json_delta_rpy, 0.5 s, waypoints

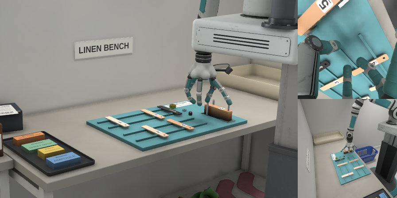R 423 -281 98, 0 0 -100, 24 97 0, 41, tips 0 -32 146, 110 -36 131, 16 21 146, -16 22 146, -111 -36 131. Camera -512 1264 596, 59 -77 -27, -79 -61 3

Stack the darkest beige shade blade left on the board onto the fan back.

{"arm": {"position": {"x": 20.0, "y": 95.5, "z": -33.5}, "rotation": {"roll": 0.4, "pitch": -0.3, "yaw": 0.8}, "grip": 0.24, "thumb": {"thumb_x": 0.0, "thumb_y": 4.8, "thumb_z": 0.0}, "index": {"index_x": 3.0, "index_y": -1.2, "index_z": -2.0}, "middle": {"middle_x": 0.6, "middle_y": 0.4, "middle_z": 0.3}, "ring": {"ring_x": 0.5, "ring_y": -0.4, "ring_z": -0.3}, "little": {"little_x": -1.7, "little_y": -0.4, "little_z": -1.6}}}
